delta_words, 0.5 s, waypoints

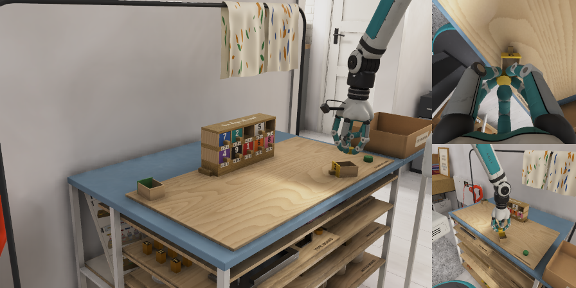R 404 385 1226, -6 100 -1, 67 5 74, 25, tips 0 -20 146, 19 -7 147, 12 16 147, 13 -17 93, -19 -7 147. Base. Camera 487, 0 30 96, 100 -1 0

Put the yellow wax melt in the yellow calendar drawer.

R left 7 up 1 away 16 cw 1 tipright 1 close 15t500502499i498501499m489488491r499500500l513506493 B500500500
